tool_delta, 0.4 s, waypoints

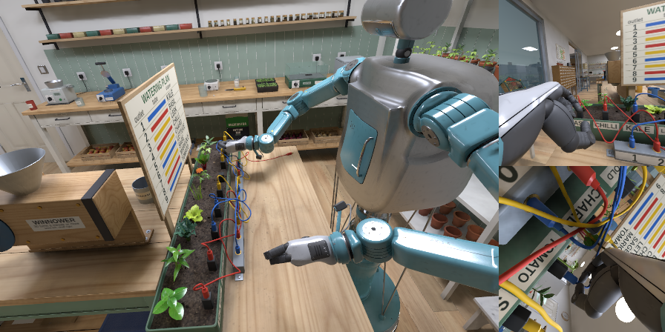R -166 502 1002, -69 4 72, -72 -6 -69, 0, tips 18 35 106, 19 53 107, 7 44 67. L 26 482 364, -64 65 41, 74 41 53, 12, tips 17 -28 106, 17 -66 108, 6 -44 74. Base. Camera 652, -4 54 84, 100 7 0

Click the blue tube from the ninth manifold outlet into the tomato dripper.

R500500500499500498506t500498500i499511501m499500508 L500500500500500500501t500501500i500500500m500500499 B500500500
